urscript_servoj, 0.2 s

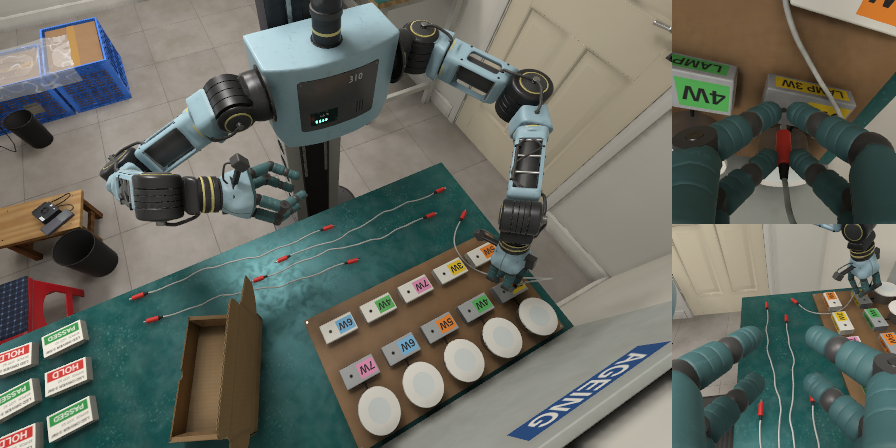R joints -12 65 40 131 138 -79 47, 326 -198 320, 9 91 -40, 99 -11 -2, 27, tips 19 -21 131, 19 22 131, -19 22 131, -19 -21 131. L joints 87 37 -94 81 67 -73 -26, 626 213 79, 37 12 -92, -27 96 2, 3, tips 19 9 131, 19 -9 131, -19 -11 132, -19 11 132. Torso joints 646. Base. Camera 654 -277 816, -41 22 -88, 44 90 2
servoj([-0.2147, 1.1362, 0.6998, 2.2858, 2.4018, -1.3750, 0.8280]) # right
rq_move(194) # right
set_thumb([0.019, -0.021, 0.131]) # right
set_index([0.019, 0.022, 0.131]) # right
set_middle([-0.019, 0.022, 0.131]) # right
set_ring([-0.019, -0.021, 0.131]) # right
servoj([1.5117, 0.6437, -1.6421, 1.4122, 1.1740, -1.2791, -0.4579]) # left
rq_move(249) # left
set_thumb([0.019, 0.009, 0.131]) # left
set_index([0.019, -0.009, 0.131]) # left
set_middle([-0.019, -0.011, 0.132]) # left
set_ring([-0.019, 0.011, 0.132]) # left
set_torso([0.646])
set_base([0.000, 0.000, 0.0000])

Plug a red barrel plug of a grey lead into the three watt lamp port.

servoj([-0.2154, 1.1346, 0.7013, 2.2866, 2.4017, -1.3763, 0.8288]) # right
rq_move(192) # right
set_thumb([0.019, -0.022, 0.131]) # right
set_ring([-0.019, -0.022, 0.131]) # right
servoj([1.4819, 0.6389, -1.6534, 1.4061, 1.1484, -1.2507, -0.4443]) # left
rq_move(250) # left
set_middle([-0.019, 0.011, 0.121]) # left
set_ring([-0.019, -0.011, 0.121]) # left
